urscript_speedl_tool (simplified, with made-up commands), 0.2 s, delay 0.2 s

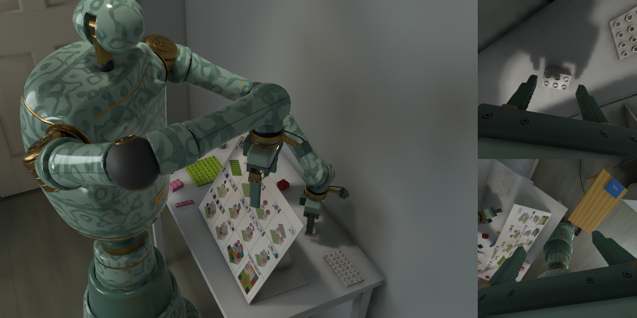R 66 790 877, 0 100 0, -33 0 -94, 110. L 252 1257 1217, 0 100 2, -29 1 -96, 65. Base. Camera 1302, 1 63 77, 100 -2 0

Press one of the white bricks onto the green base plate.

right: speedl(in_tool([0.000, 0.000, 0.000, 0.00, 0.00, 0.00]), a=5)
right: rq_move(0)
left: speedl(in_tool([0.003, -0.004, 0.054, 0.00, 0.00, 0.00]), a=5)
left: rq_move(103)
set_base([0.000, 0.000, 0.00])
